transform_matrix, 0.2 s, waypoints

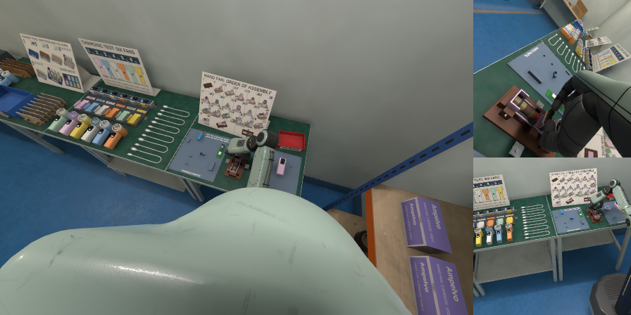R 525 164 870, 17 3 -98, -3 100 3, 12, tips 23 33 130, 24 75 131, 8 53 77, -13 50 69. Base. Head 19 60. Camera 93 21 1649, 47 16 -87, 32 -95 0
matrix: -0.984 -0.034 0.173 0.525 -0.029 0.999 0.031 0.164 -0.174 0.025 -0.984 0.870; gripper: 0.012; thumb: 0.023 0.033 0.130; index: 0.024 0.075 0.131; middle: 0.008 0.053 0.077; ring: -0.013 0.050 0.069
base: 0.000 0.000 0.000
head: 0.327 1.047

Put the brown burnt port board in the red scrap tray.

matrix: -0.985 -0.035 0.172 0.525 -0.030 0.999 0.031 0.164 -0.173 0.025 -0.985 0.874; gripper: 0.000; thumb: 0.022 0.038 0.127; index: 0.025 0.067 0.127; middle: 0.008 0.054 0.076; ring: -0.013 0.052 0.068
head: 0.324 1.047
